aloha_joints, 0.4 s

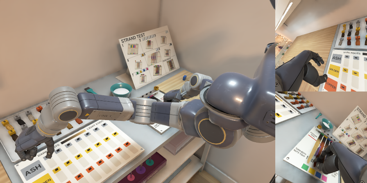R joints -96 81 110 118 -51 -45 -36, 401 -47 53, 0 0 -100, 100 -1 0, 2, tips 15 34 124, 16 57 125, 7 45 63, -10 43 56, -22 42 51. L joints 1 64 61 95 -42 -88 -32, 457 526 164, 0 -1 -100, -71 -70 1, 36, tips 16 -21 124, 24 -72 126, 6 -72 125, -10 -40 66, -22 -39 60. Torso joints 541. Base. Camera -43 627 692, 58 -59 -56, -70 -72 3
[0.015, 1.124, 1.061, 1.658, -0.733, -1.536, -0.563, 0.37, 0.016, -0.021, 0.124, 0.024, -0.072, 0.126, 0.006, -0.072, 0.125, -0.010, -0.040, 0.066, -0.022, -0.039, 0.060, -1.678, 1.411, 1.915, 2.066, -0.889, -0.789, -0.629, 0.03, 0.015, 0.034, 0.124, 0.016, 0.057, 0.125, 0.007, 0.045, 0.063, -0.010, 0.043, 0.056, -0.022, 0.042, 0.051, 0.541, 0.000, 0.000, 0.000]

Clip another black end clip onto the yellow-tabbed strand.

[0.016, 1.124, 1.061, 1.659, -0.733, -1.536, -0.563, 0.38, 0.016, -0.021, 0.124, 0.024, -0.072, 0.126, 0.006, -0.073, 0.125, -0.010, -0.041, 0.065, -0.021, -0.039, 0.060, -1.694, 1.403, 1.929, 2.064, -0.887, -0.753, -0.603, 0.00, 0.017, 0.051, 0.118, 0.019, 0.041, 0.119, 0.007, 0.045, 0.063, -0.010, 0.043, 0.056, -0.021, 0.041, 0.051, 0.541, 0.000, 0.000, 0.000]
